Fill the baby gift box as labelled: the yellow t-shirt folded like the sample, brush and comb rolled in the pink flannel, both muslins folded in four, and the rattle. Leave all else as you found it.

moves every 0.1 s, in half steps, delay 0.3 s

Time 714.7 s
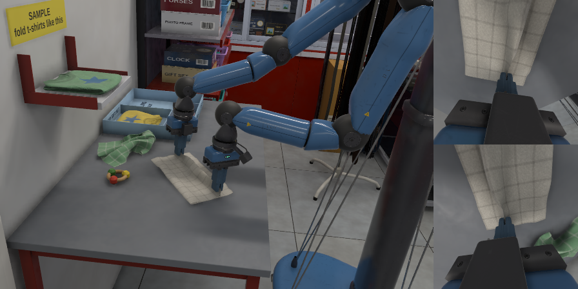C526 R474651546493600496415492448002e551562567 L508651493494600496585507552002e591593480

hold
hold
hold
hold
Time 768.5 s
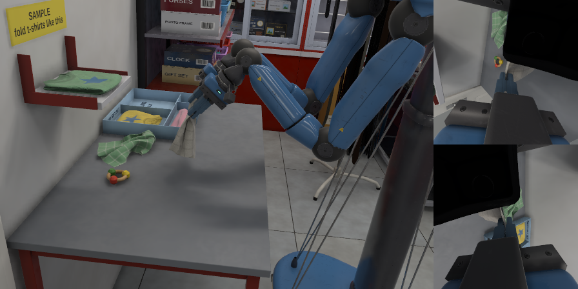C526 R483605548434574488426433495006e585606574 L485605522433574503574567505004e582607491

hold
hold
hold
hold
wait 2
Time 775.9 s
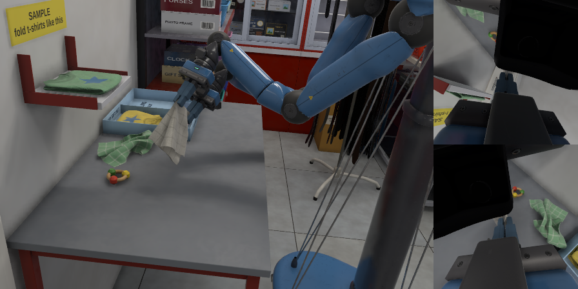C526 R480618539449555434416484552006e587607582 L474598524452566443584516448004e562589514

hold
hold
hold
R501500499
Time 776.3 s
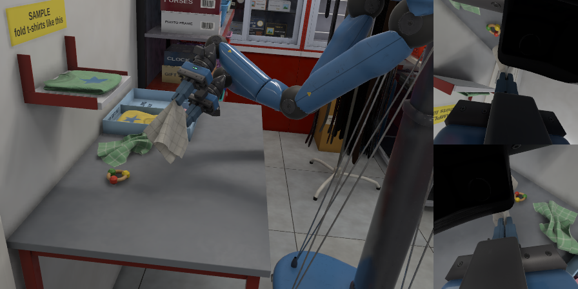C526 R479619537449548428416491554006e587607583 L473597524452559435584509446004e561587516

hold
hold
hold
hold
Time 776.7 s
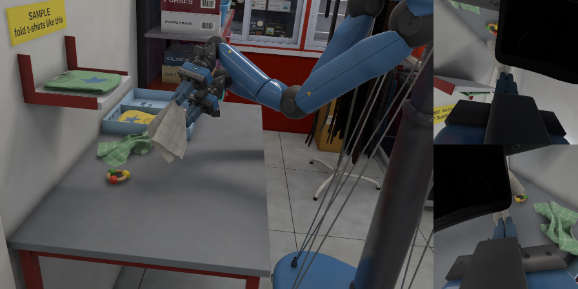C526 R479619537449547428416491553006e587607583 L473597524452559436584510446004e561587516

hold
hold
hold
hold
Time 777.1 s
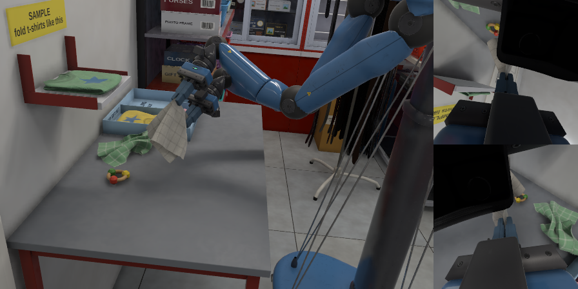C526 R479619537449548428416491553006e587607583 L473597524452559436584510446004e561587516

hold
hold
hold
hold
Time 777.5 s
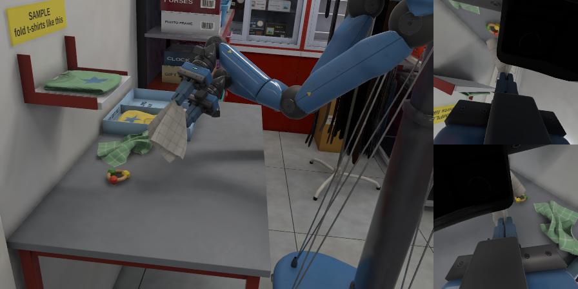C526 R479619537449548428416491553006e587607583 L473597524452559436584510446004e561587516

hold
hold
hold
hold
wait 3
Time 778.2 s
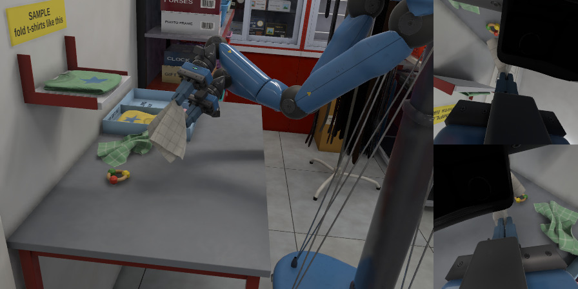C526 R479619537449548428416491554006e587607583 L473597524452559436584510446004e561587516

hold
hold
hold
hold
hold
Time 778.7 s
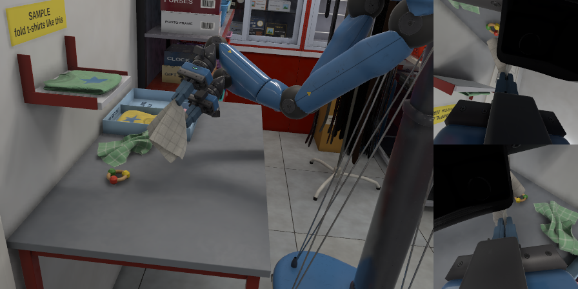C526 R479619537449548428416491553006e587607583 L473597524452559436584510446004e561587516

hold
hold
hold
hold
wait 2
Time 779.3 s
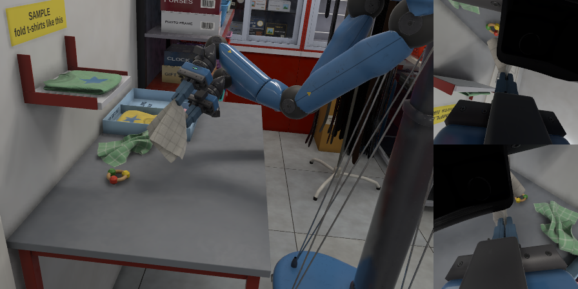C526 R479619537449548428416491553006e587607583 L473597524452559436584510446004e561587516

hold
hold
hold
hold
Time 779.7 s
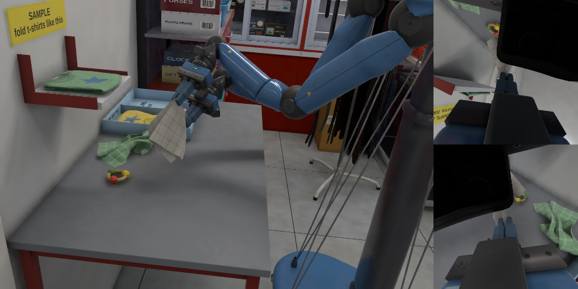C526 R479619537449548428416491553006e587607583 L473597524452559436584510446004e561587516

hold
hold
hold
hold
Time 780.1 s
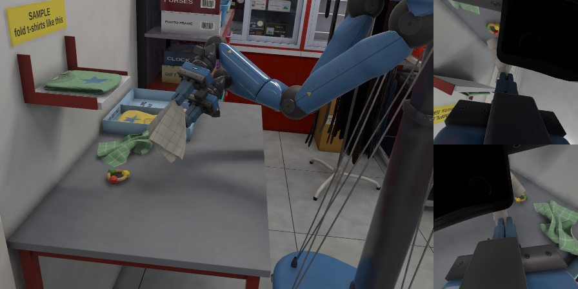C526 R479619537449548428416491553006e587607583 L473597524452559436584510446004e561587516

hold
hold
hold
hold
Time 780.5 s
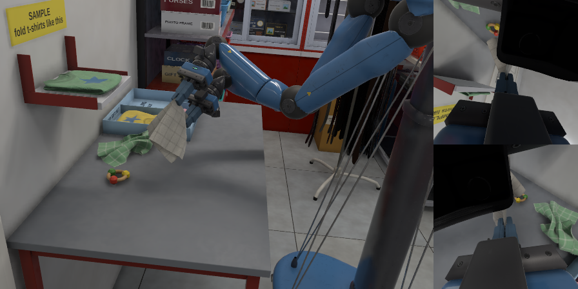C526 R479619537449548428416491554006e587607583 L473597524452559436584510446004e561587516

hold
hold
hold
hold
